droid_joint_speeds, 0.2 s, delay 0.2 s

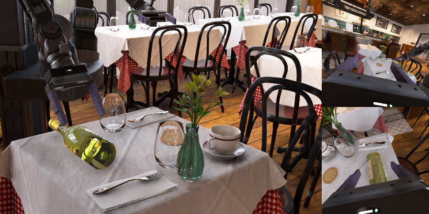R joints 7 -22 -56 139 72 -7 73, 266 -595 881, 46 -46 -77, -71 -71 0, 106. L joints -66 -20 -86 137 59 58 45, 416 109 1060, 37 -92 -7, -93 -37 -1, 110. Torso joints 494. Camera 550 -1591 1261, -7 94 -32, 100 8 3

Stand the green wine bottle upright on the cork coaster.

[-1.31, -0.51, -1.27, 0.04, -1.11, -0.61, 0.60, 0.04, 0.00, 0.00, 0.00, 0.00, 0.00, 0.00, 0.00, 0.00, 0.000]
